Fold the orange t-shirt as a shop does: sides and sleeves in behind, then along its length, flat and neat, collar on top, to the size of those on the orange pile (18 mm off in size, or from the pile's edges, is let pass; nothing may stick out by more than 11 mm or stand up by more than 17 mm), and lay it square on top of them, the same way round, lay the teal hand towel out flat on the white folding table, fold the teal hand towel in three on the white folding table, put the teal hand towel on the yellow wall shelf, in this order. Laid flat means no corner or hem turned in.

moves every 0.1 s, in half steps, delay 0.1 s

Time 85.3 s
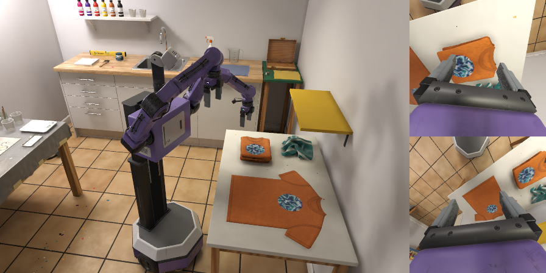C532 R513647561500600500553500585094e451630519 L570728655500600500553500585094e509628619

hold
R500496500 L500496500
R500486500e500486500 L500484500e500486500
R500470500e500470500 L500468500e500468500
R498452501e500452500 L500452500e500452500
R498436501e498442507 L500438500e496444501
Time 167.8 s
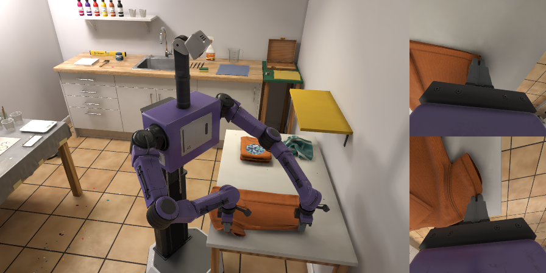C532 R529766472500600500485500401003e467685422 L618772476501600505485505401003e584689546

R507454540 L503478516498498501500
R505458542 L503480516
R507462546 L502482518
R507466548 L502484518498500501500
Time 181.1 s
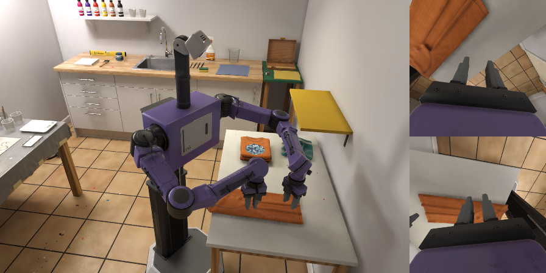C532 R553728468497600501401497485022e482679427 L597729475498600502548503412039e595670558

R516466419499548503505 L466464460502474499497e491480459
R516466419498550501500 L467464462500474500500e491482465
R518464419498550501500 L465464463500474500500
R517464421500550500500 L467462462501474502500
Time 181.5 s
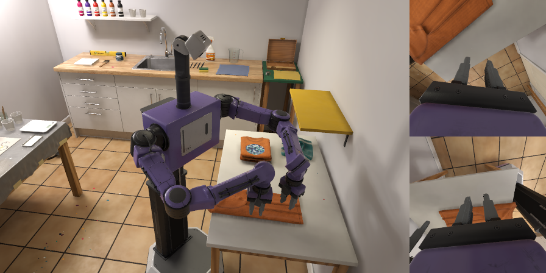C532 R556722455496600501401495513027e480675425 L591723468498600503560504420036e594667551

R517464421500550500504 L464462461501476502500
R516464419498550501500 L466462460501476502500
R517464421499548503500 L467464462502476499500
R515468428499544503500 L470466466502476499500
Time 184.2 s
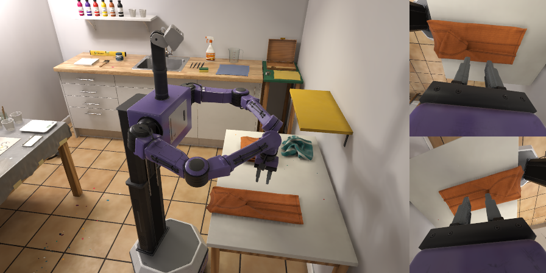C532 R567711495494600500403495524034e497668456 L575712527495600501597505476036e550659605

R504504492 B497498507
R503504491502502499500 L503502491 B512498500
R503504491 B527498502
B541498507
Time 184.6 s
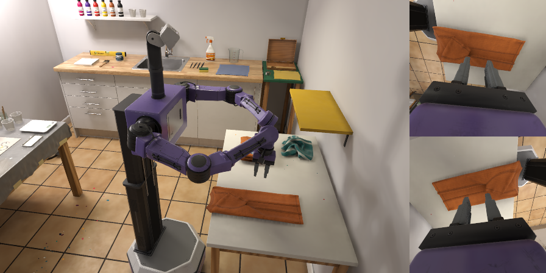C532 R567711501495600500402495520034e499668459 L574711533496600501598505480036e545658610

B551499513
B558499515
B561499515
B559499514
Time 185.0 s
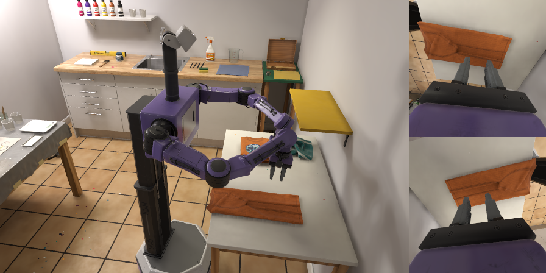C532 R588712497495600501402495519034e519668454 L594712529495600501598505482036e563658606

B554500515
B544500514
B532500511
B517500508
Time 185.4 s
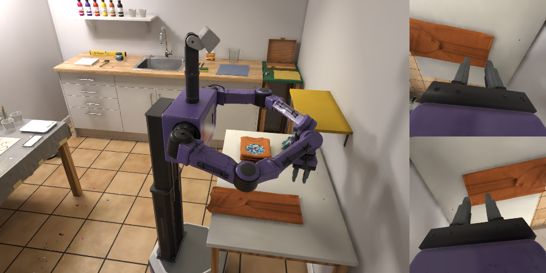C532 R611712494494600501401494516034e543668450 L616712526495600501599505484036e583658603

hold
hold
L492496501
hold
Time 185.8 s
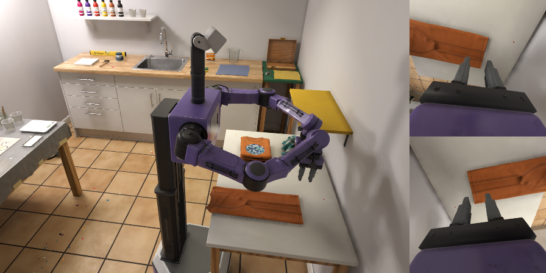C532 R616712496495600500401495514034e549668450 L620712529495600501599505486036e587658603

hold
hold
hold
hold
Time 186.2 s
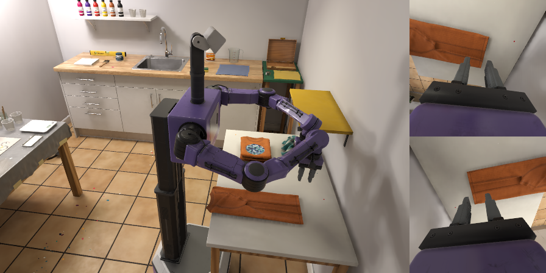C532 R616712495495600500401495515034e548668450 L620712528495600501599505485036e587658603

hold
hold
hold
hold
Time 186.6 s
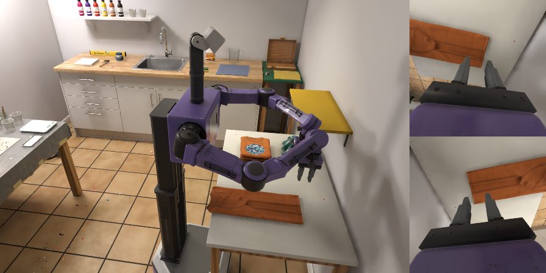C532 R615712495495600500401495515034e548668450 L620712528495600501599505485036e587658603

R500506500e500506500 L500506500e500506500
R498516501e500518500 L498516501e500518500
R498532501e500532500 L498532501e500534500
R500548500e500546500 L500548500e500544500
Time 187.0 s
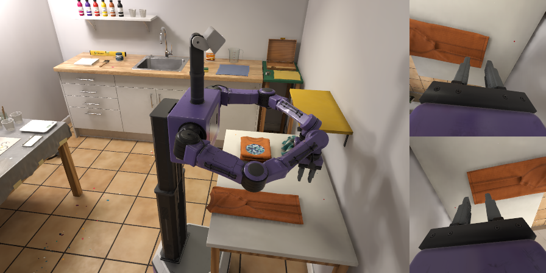C532 R615712495495600500401495515034e548669450 L620713528495600501599505485036e587659603

R502560499e500556500 L502560499e500556500
R502568499e500564500 L502568499e500562500
R500568500e500564500 L500568500e500564500
R498566501e500564500 L498566501e500564500
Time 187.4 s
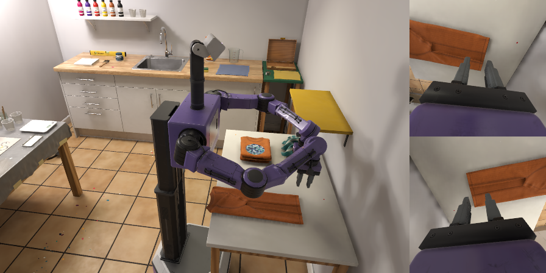C532 R615721495495600500401495515034e548677450 L620722528495600501599505485036e587668603

R498562501e500562500 L498562501e500560500
R500558500e500560500 L500558500e500560500
R500558500e500558500 L500558500e500558500
R500556500e500558500 L500556500e500558500
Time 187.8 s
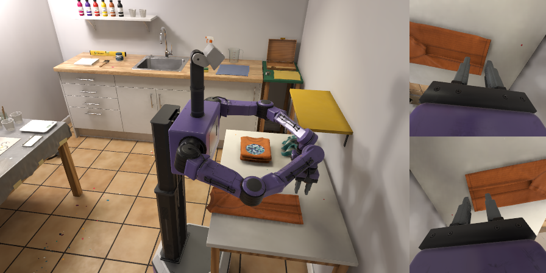C532 R615732495495600500401495515034e548688450 L620732528495600501599505485036e587678603

R500556500e500558500 L500556500e500558500
R500558500e500560500 L500558500e500558500
R500560500e500560500 L500558500e500560500
R500558500e500560500 L500558500e500560500
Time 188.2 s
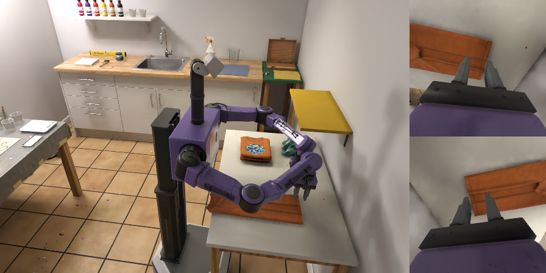C532 R615741495495600500401495515034e548697450 L620742528495600501599505485036e587687603

R500560500e500560500 L500560500e500560500
R500558500e500558500 L500558500e500560500
R500554500e500556500 L500556500e500556500
R498546501e500550500 L500546500e501554502
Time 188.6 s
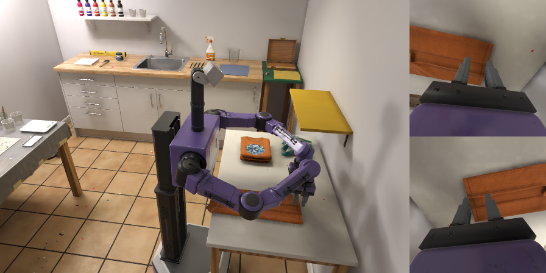C532 R615751495495600500401495515034e548707450 L620751528495600501599505485036e587697603

R498532501e502540499 L500534500e500540500
hold
hold
R500502500
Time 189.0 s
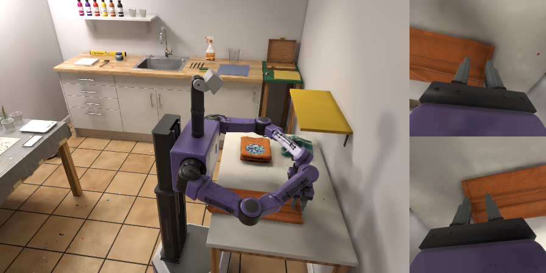C532 R615757495495600500401495515034e548714450 L620758528495600501599505485036e587704603

hold
hold
R504506499501500502500 L502506499501500502500
R508512498 L508512499
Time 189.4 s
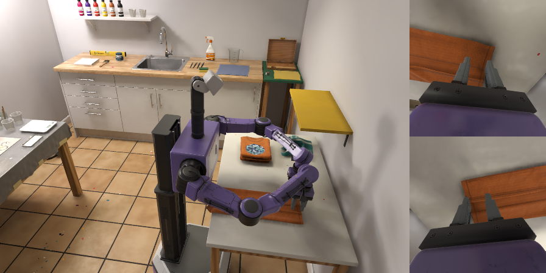C532 R615757495495600500401495515034e548714450 L620758528495600501599505485036e587704603

R515524495502500506500 L514522498500500506500
R522536495502500508503 L522532497501500508503
R525544494502500508500 L526542496501500508500
R523550495501500508500 L527548498501500508500
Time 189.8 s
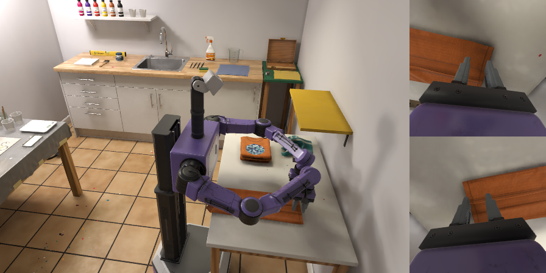C532 R617760494492600501401492515038e549715452 L622760527492600501599508485038e587706601

R519548494500500506500 L520548498
R513546496 L514544498501500504500e495526478
R508540498501500502500 L508538498e495528485
R502534499 L504532499e497520490
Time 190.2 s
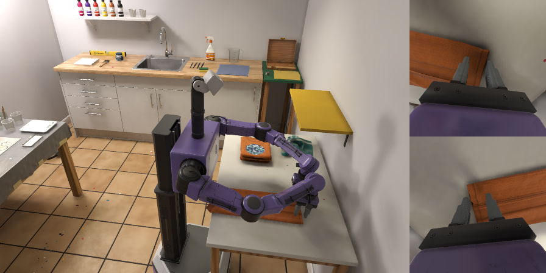C532 R621768493488599502402488515037e551717457 L626768527488599502598512485039e586709596

R500524500 L500526500e497514499
R500518500 L500518500
hold
L500504500
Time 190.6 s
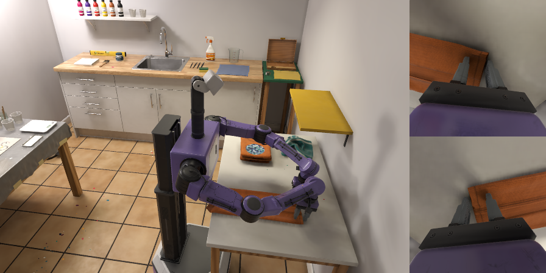C532 R621773493488599502402487515037e551719458 L626773527488599502598512485039e586712595

hold
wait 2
R498502501
R498504501 L500504500
R498506501 L500506500
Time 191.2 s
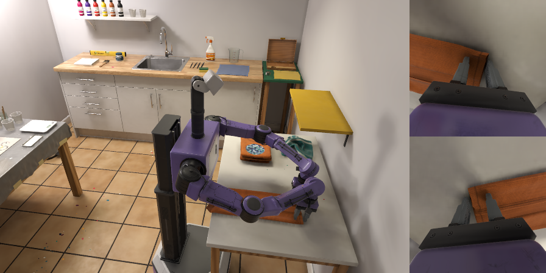C532 R621773493488599502402488515037e551719458 L626773527488599502598512485039e586712595

R498508501 L500508500
R498508501 L500508500
R498508501 L498508501500500500497
R497508499500500500494 L496508501500500500492
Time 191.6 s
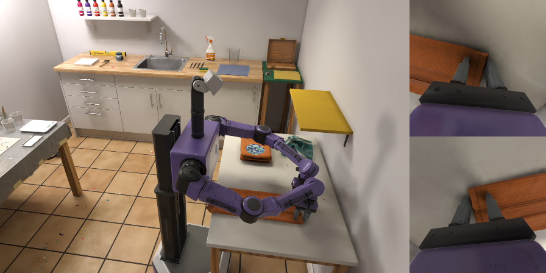C532 R621775494488599502402488515037e551720458 L626774527488599502598512485039e586713595

R494510500 L494510502
R492508501500500500490 L492508502500500500495
R490506501501500502494 L490508503
R490506501501500502495 L490506503501500502493
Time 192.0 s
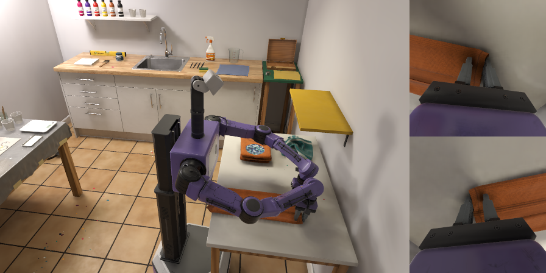C532 R620775494489599502402488515026e551720457 L626775527489599502598511485027e586713595

R490506501 L490506501
R492506501500500500494 L492506501501500502495
R492506501 L492506501
R492508501500500500495 L492506502500500500494
